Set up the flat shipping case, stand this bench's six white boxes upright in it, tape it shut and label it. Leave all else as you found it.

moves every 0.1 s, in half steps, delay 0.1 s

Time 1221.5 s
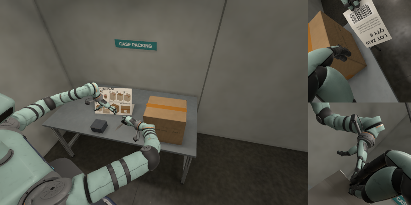C540 R452677412438566542445425538000t513536604i518546605m503546605e497631324 L415677434474597500403474499081t513531589i518390590m504389590e334647422

B512464523
B510468520
B509473517
B507478513
B505483510
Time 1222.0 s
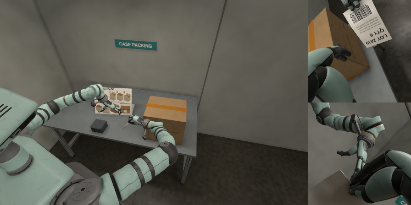C540 R462677412435566537443425534000t513536604i518546605m503546605e513631327 L423677431474597498404474492081t513531589i518390590m504389590e343647413

B503489507
B502495504
B501497502
B502495503
B503490506
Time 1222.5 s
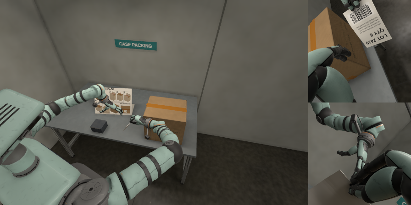C540 R463677413435567536442426533000t513536604i518546605m503546605e517631328 L424677431475597498404474490081t513531589i518390590m504389590e345647411

B505485510
B507479514
B509473518
B511468521
B512464524
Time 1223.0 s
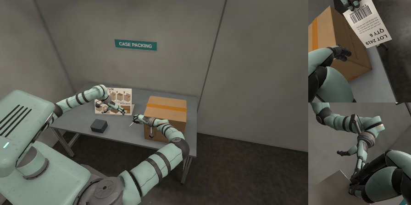C540 R470677414433567532440425529000t513536604i518546605m503546605e528631333 L430677430475597496405474485081t513531589i518390590m504389590e353647406

B514460527
B516455529
B517451532
B518448535
B520444537
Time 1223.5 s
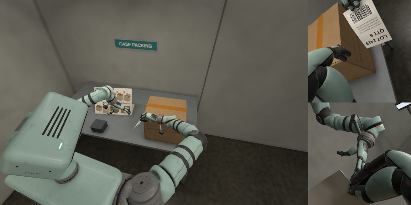C540 R483677417430567524437426522000t513536604i518546605m503546605e550631344 L441677429475597493407474473081t513531589i518390590m504389590e368647395

B521441539
B522438541
B523436542
B524435543
B524434544
